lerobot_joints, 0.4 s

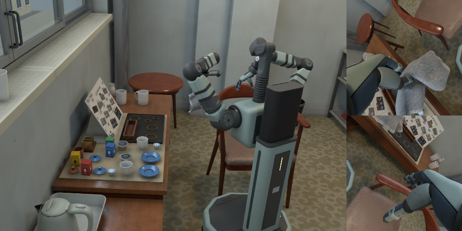R joints 158 53 73 127 67 -41 -52, 333 -157 925, -11 -14 -98, 64 75 -18, 81, tips 13 -10 103, 18 89 104, 3 90 105, -11 90 102. L joints 162 33 64 116 73 -44 -41, 357 158 934, -27 26 -93, -82 44 36, 0, tips 16 -34 104, 19 -45 106, 3 -41 106, -10 -37 102. Torso joints 482. Base. Camera -1197 1266 1678, 78 -47 -42, -50 -87 4
{"right_j1.pos": 157.8, "right_j2.pos": 52.8, "right_j3.pos": 72.8, "right_j4.pos": 127.1, "right_j5.pos": 67.1, "right_j6.pos": -41.4, "right_j7.pos": -51.5, "right_grip.pos": 100, "right_thumb_x.pos": 12.5, "right_thumb_y.pos": -10.4, "right_thumb_z.pos": 103.3, "right_index_x.pos": 17.8, "right_index_y.pos": 89.0, "right_index_z.pos": 104.3, "right_middle_x.pos": 3.3, "right_middle_y.pos": 89.6, "right_middle_z.pos": 105.3, "right_ring_x.pos": -10.5, "right_ring_y.pos": 89.9, "right_ring_z.pos": 102.2, "left_j1.pos": 161.9, "left_j2.pos": 33.3, "left_j3.pos": 63.5, "left_j4.pos": 116.1, "left_j5.pos": 72.6, "left_j6.pos": -43.9, "left_j7.pos": -41.0, "left_grip.pos": 0, "left_thumb_x.pos": 15.6, "left_thumb_y.pos": -33.7, "left_thumb_z.pos": 104.5, "left_index_x.pos": 18.6, "left_index_y.pos": -45.5, "left_index_z.pos": 106.5, "left_middle_x.pos": 2.8, "left_middle_y.pos": -40.7, "left_middle_z.pos": 105.7, "left_ring_x.pos": -10.3, "left_ring_y.pos": -37.5, "left_ring_z.pos": 102.4, "t1.pos": 482.1, "forward.pos": 0.0, "left.pos": 0.0, "turn_left.pos": 0.0}

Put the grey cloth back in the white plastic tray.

{"right_j1.pos": 157.5, "right_j2.pos": 52.2, "right_j3.pos": 73.0, "right_j4.pos": 126.8, "right_j5.pos": 66.8, "right_j6.pos": -41.3, "right_j7.pos": -51.1, "right_grip.pos": 100, "right_thumb_x.pos": 12.5, "right_thumb_y.pos": -10.3, "right_thumb_z.pos": 103.3, "right_index_x.pos": 17.8, "right_index_y.pos": 89.0, "right_index_z.pos": 104.3, "right_middle_x.pos": 3.3, "right_middle_y.pos": 89.6, "right_middle_z.pos": 105.3, "right_ring_x.pos": -10.6, "right_ring_y.pos": 89.9, "right_ring_z.pos": 102.2, "left_j1.pos": 161.9, "left_j2.pos": 33.8, "left_j3.pos": 63.2, "left_j4.pos": 116.2, "left_j5.pos": 72.7, "left_j6.pos": -43.8, "left_j7.pos": -41.5, "left_grip.pos": 0, "left_thumb_x.pos": 19.3, "left_thumb_y.pos": -73.5, "left_thumb_z.pos": 77.4, "left_index_x.pos": 14.4, "left_index_y.pos": -16.5, "left_index_z.pos": 90.3, "left_middle_x.pos": 4.9, "left_middle_y.pos": -28.0, "left_middle_z.pos": 97.6, "left_ring_x.pos": -10.3, "left_ring_y.pos": -38.4, "left_ring_z.pos": 102.4, "t1.pos": 482.1, "forward.pos": 12.0, "left.pos": 21.5, "turn_left.pos": 4.3}
